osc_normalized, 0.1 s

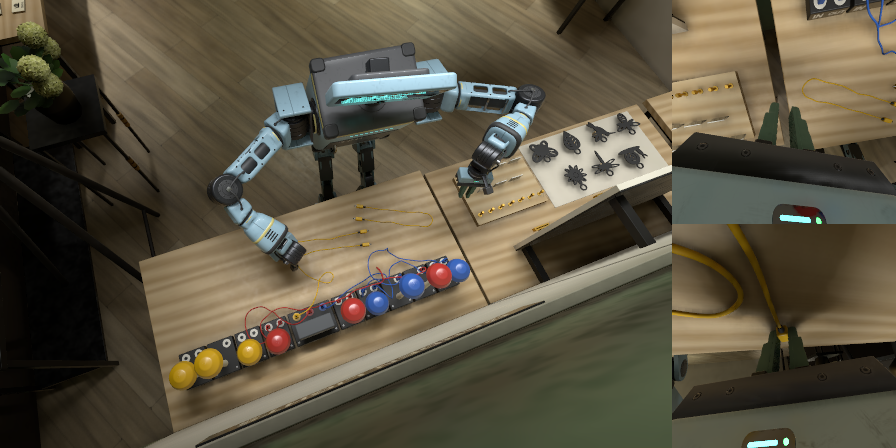R 356 -418 816, -55 -32 -77, 52 -86 -1, 13. L 413 301 1004, 19 -5 -98, -29 -96 0, 16. Base. Camera 832 -354 2208, -33 13 -94, 26 97 5

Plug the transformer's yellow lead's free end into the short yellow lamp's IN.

[0.001, -0.004, 0.046, 0.013, -0.028, -0.007, 1.00, 0.000, 0.000, 0.000, 0.000, 0.000, 0.000, 0.71, 0.000, 0.000, 0.000]
